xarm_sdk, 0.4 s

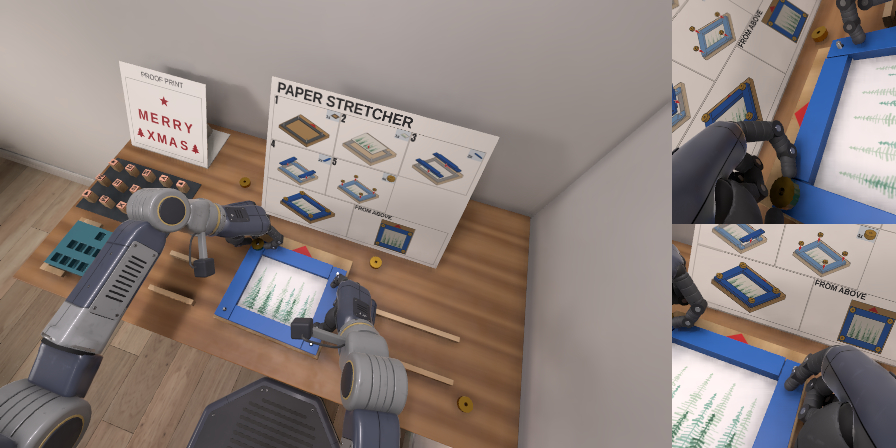R 408 -59 846, 1 43 -90, 100 -3 -1, 49, tips 16 3 124, 15 90 124, 6 43 74, -10 40 66, -22 39 59. L 482 124 833, 0 0 -100, -71 70 0, 6, tips 4 -32 107, 31 -62 108, 6 -44 70, -10 -41 62, -21 -41 56. Base. Camera 261 -104 1470, 45 12 -88, 33 -94 4
right.set_servo_cartesian([407.6, -59.3, 846.5, -179.7, -25.5, 88.4])
right.set_gripper_position(431)
right.move_thumb(16.2, 3.1, 123.7)
right.move_index(15.0, 90.1, 124.1)
right.move_middle(6.4, 43.5, 74.4)
right.move_ring(-9.8, 40.1, 66.2)
right.move_little(-21.6, 39.0, 59.4)
left.set_servo_cartesian([481.7, 124.1, 833.3, 179.9, 0.1, -134.6])
left.set_gripper_position(56)
left.move_thumb(4.2, -32.1, 106.8)
left.move_index(30.6, -62.3, 108.1)
left.move_middle(6.3, -44.4, 69.7)
left.move_ring(-9.8, -41.2, 61.6)
left.move_little(-21.1, -40.6, 55.6)
base.move(0.0, 0.0, 0.0)

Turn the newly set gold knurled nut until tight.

right.set_servo_cartesian([404.1, -59.1, 837.7, -178.8, -25.1, 88.2])
right.set_gripper_position(445)
right.move_thumb(13.2, 0.4, 123.4)
right.move_index(13.1, 89.1, 124.1)
right.move_middle(6.4, 43.5, 74.6)
right.move_ring(-9.8, 40.1, 66.3)
right.move_little(-21.6, 38.8, 59.8)
left.set_servo_cartesian([482.4, 124.2, 832.9, 179.9, 0.1, -134.6])
left.set_gripper_position(138)
left.move_thumb(17.7, -25.9, 106.4)
left.move_index(17.9, -69.6, 107.6)
left.move_middle(6.3, -44.4, 69.0)
left.move_ring(-9.9, -41.2, 61.4)
left.move_little(-21.1, -40.6, 55.3)
base.move(-0.2, 0.2, 0.0)
